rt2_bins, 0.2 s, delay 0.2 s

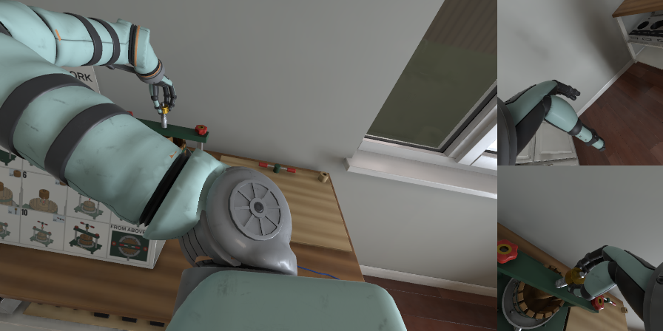R 340 -654 1049, 0 1 -100, -23 -97 -1, 22, tips 10 22 104, 19 57 105, 4 55 105. L 395 397 1072, 0 0 -100, -100 0 0, 81, tips 13 10 103, 18 -89 104, 3 -89 105. Base. Head -85 38. Camera 86 -86 1344, -3 -79 -62, -98 -9 17

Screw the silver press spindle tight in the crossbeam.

0 128 129 128 128 128 51 233 129 129 128 128 128 128 128 128 128 128 128 128 128 128 128 0 128 128 128 128 128 128 128 128 128 128 128 128 128 128
